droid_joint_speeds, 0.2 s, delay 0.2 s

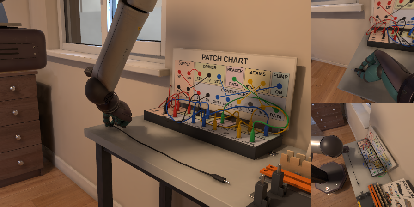R joints 33 82 18 120 -41 -49 17, 412 103 22, 2 63 -78, 100 -3 1, 0, tips 16 37 124, 16 57 126, 6 44 69, -10 40 61, -21 40 55. Torso joints 777. Base. Camera -98 -701 332, 64 73 -25, 75 -66 1

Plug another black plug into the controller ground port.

[-0.25, -0.51, 0.10, -0.02, 0.46, 0.17, -0.15, 1.00, -0.001, -0.008, 0.003, -0.003, 0.007, 0.002, 0.000, 0.000, 0.000, 0.000, 0.002, -0.005, -0.002, 0.005, -0.003, 0.000, 0.000, 0.000, 0.00]
